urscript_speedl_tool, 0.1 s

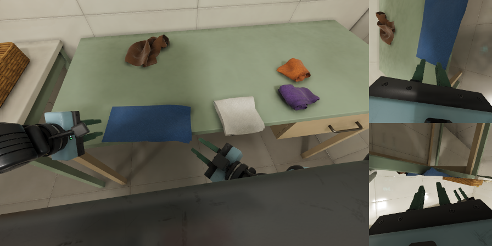R 47 452 193, -68 26 69, -60 35 -72, 30. L -266 395 229, 19 75 63, 4 64 -77, 27. Base. Head -8 58. Camera 1282, 0 85 53, 100 0 0

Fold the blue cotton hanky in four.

speedl(in_tool([0.011, -0.005, -0.014, 0.14, -0.05, 0.68]), a=5) # right
rq_move(186) # right
speedl(in_tool([0.040, -0.051, 0.017, -0.56, -0.01, -0.07]), a=5) # left
rq_move(186) # left
set_base([0.000, 0.000, 0.00])
set_head([0.00, 0.00])
